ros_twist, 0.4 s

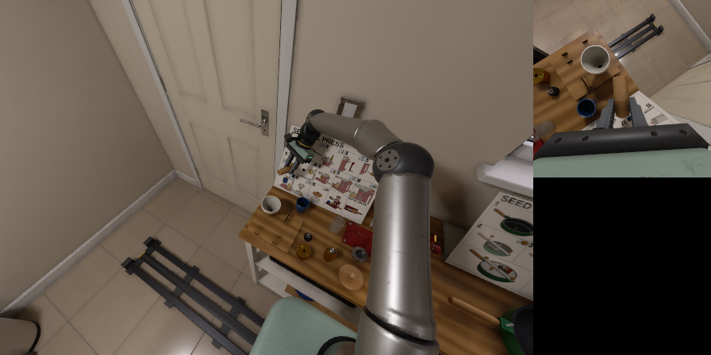R 542 386 990, -32 24 -92, 50 86 5, 25. Base. Head 29 49. Camera 0 188 1588, 57 32 -75, 49 -87 0

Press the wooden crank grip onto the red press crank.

twist: {linear: {x: 0.015, y: -0.214, z: 0.069}, angular: {x: 0.05, y: -0.10, z: -0.37}}
gripper: {position: 0.001}
cmd_vel: {linear: {x: 0.000, y: 0.000}, angular: {z: 0.000}}
head: {pan: 0.00, tilt: 0.00}
